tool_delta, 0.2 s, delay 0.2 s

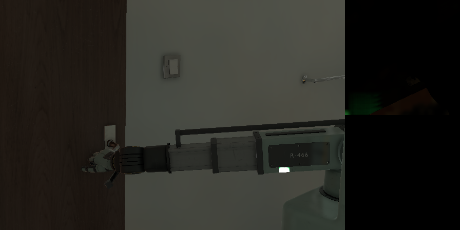R -193 499 1445, -2 77 64, -72 -46 52, 0, tips 62 97 80, 23 79 104, 5 83 111, -13 75 106. Camera 1430, 1 20 98, 100 -3 0

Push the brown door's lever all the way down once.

R523448421505523533500t498500500i500501500m500501500r500499500
